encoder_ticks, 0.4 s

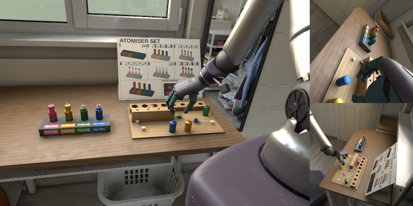R joints 34 45 7 108 -114 -41 26, 500 -87 96, 21 -3 -98, 42 90 7, 33, tips 15 23 124, 24 71 125, 6 70 126, -10 40 66, -21 39 60. Torso joints 678. Camera -31 339 479, 76 -45 -47, -48 -87 7
2430,2556,2129,3274,751,1587,2344,33,15,23,124,24,71,125,6,70,126,-10,40,66,-21,39,60,678

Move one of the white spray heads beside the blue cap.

2453,2565,2199,3292,807,1636,2186,33,15,23,124,24,70,125,7,70,126,-10,41,66,-21,39,60,678
